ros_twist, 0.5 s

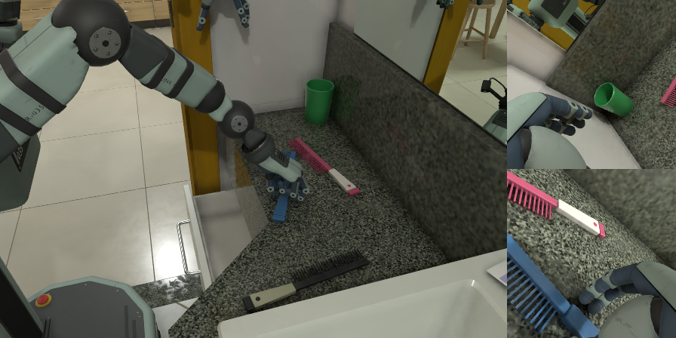R 602 -117 812, 0 0 -100, 89 -45 0, 34, tips 13 16 105, 20 62 105, 5 63 105, -8 34 56. L 541 151 1081, 0 0 -100, -100 0 0, 81, tips 13 10 103, 18 -89 104, 3 -89 105, -11 -90 102. Camera 374 -678 1362, 21 75 -63, 96 -27 0

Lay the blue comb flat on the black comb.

right_twist: {linear: {x: 0.000, y: 0.000, z: 0.000}, angular: {x: 0.00, y: 0.00, z: 0.00}}
right_gripper: {position: 0.020}
right_thumb: {thumb_x: 0.000, thumb_y: 0.013, thumb_z: 0.000}
right_index: {index_x: -0.001, index_y: -0.014, index_z: -0.001}
right_middle: {middle_x: 0.000, middle_y: -0.018, middle_z: 0.000}
right_ring: {ring_x: 0.000, ring_y: 0.000, ring_z: 0.000}
left_twist: {linear: {x: -0.001, y: 0.000, z: 0.000}, angular: {x: 0.00, y: 0.00, z: 0.00}}
left_gripper: {position: 0.081}
left_thumb: {thumb_x: 0.000, thumb_y: 0.000, thumb_z: 0.000}
left_index: {index_x: 0.000, index_y: 0.000, index_z: 0.000}
left_middle: {middle_x: 0.000, middle_y: 0.000, middle_z: 0.000}
left_ring: {ring_x: 0.000, ring_y: 0.000, ring_z: 0.000}
